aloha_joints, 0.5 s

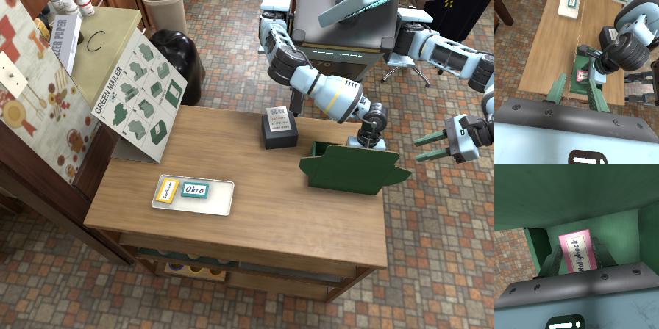R joints 140 -8 -110 70 98 -72 77, 565 104 929, 31 0 -95, 1 -100 1, 56. L joints 141 37 -89 56 138 -91 -63, 616 211 1149, -1 -71 -70, -100 2 -1, 40. Torso joints 358. Base. Camera 1161 -164 1879, -51 -9 -86, -16 99 -2
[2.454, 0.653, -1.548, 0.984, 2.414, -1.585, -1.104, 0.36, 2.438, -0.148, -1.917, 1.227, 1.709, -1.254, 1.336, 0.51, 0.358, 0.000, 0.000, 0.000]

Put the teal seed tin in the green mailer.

[2.452, 0.652, -1.548, 0.984, 2.414, -1.585, -1.105, 0.36, 2.366, -0.161, -1.963, 1.225, 1.658, -1.193, 1.377, 0.65, 0.359, 0.000, 0.000, 0.000]
